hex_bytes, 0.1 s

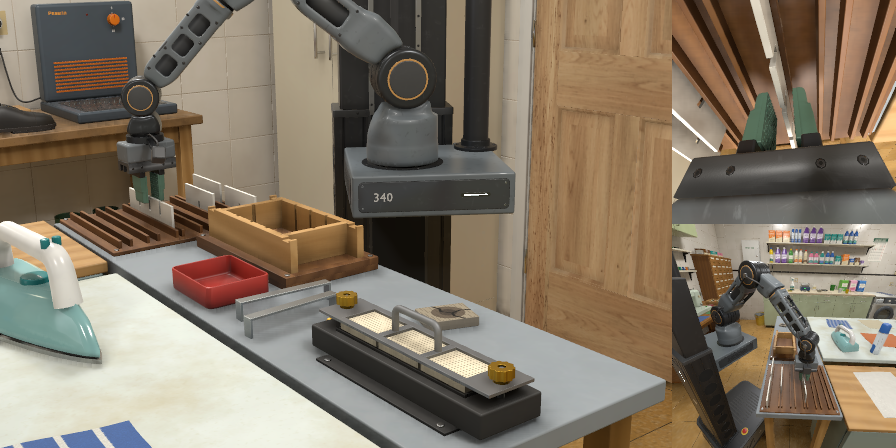R -363 404 1680, 0 100 0, -82 0 -57, 20. Base. Camera 460, -1 27 96, 100 2 0

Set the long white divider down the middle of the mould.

80680083E7FD7F3801FEB800800800
